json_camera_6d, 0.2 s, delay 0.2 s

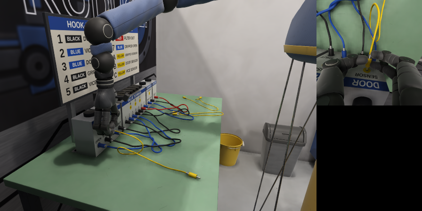R -186 100 746, 0 94 34, -20 33 -92, 4, tips 0 -15 157, 15 12 159, -15 12 160. Base. Camera 1287, 0 -94 -33
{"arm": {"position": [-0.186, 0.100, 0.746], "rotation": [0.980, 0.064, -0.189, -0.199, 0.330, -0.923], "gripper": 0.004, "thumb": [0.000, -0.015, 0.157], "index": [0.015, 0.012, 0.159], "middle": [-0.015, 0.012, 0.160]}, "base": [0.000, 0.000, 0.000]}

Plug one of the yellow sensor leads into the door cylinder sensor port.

{"arm": {"position": [-0.192, 0.102, 0.748], "rotation": [0.980, 0.064, -0.189, -0.199, 0.330, -0.923], "gripper": 0.000, "thumb": [0.000, 0.005, 0.144], "index": [0.015, -0.004, 0.150], "middle": [-0.015, -0.006, 0.149]}, "base": [0.000, 0.000, 0.000]}
